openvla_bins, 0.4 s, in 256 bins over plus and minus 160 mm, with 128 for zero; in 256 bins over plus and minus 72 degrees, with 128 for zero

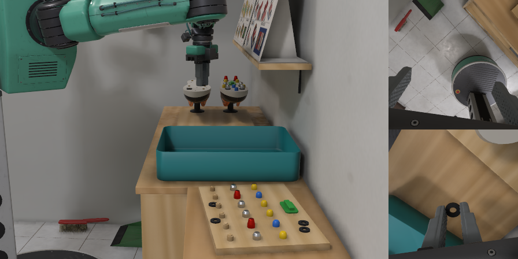R 27 -157 1594, 0 97 24, 66 -18 72, 19. L -298 -519 2032, 0 97 24, 55 20 -81, 110. Base. Camera 431, 0 -97 -24

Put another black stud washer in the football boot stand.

132 101 202 128 128 128 0 128 128 128 128 128 128 255 128 128 128
